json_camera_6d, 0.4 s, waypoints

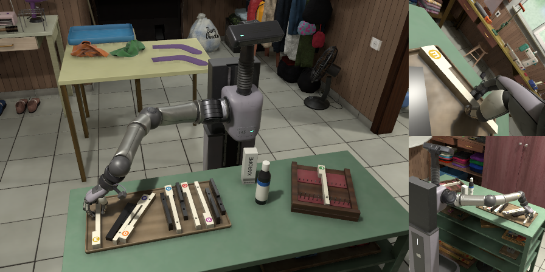R -372 267 1242, -1 83 55, -97 13 -21, 21, tips 13 23 105, 20 56 106, 6 56 105, -9 34 55. Base. Camera 945, 2 -83 -55
{"arm": {"position": [-0.372, 0.267, 1.242], "rotation": [0.247, 0.538, -0.806, -0.969, 0.129, -0.210], "gripper": 0.021, "thumb": [0.013, 0.023, 0.105], "index": [0.020, 0.056, 0.106], "middle": [0.006, 0.056, 0.105], "ring": [-0.009, 0.034, 0.055]}, "base": [0.000, 0.000, 0.000]}

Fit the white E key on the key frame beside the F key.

{"arm": {"position": [-0.372, 0.267, 1.242], "rotation": [0.247, 0.538, -0.806, -0.969, 0.130, -0.210], "gripper": 0.009, "thumb": [0.013, 0.029, 0.105], "index": [0.020, 0.050, 0.106], "middle": [0.006, 0.051, 0.105], "ring": [-0.009, 0.034, 0.055]}, "base": [0.000, 0.000, 0.000]}
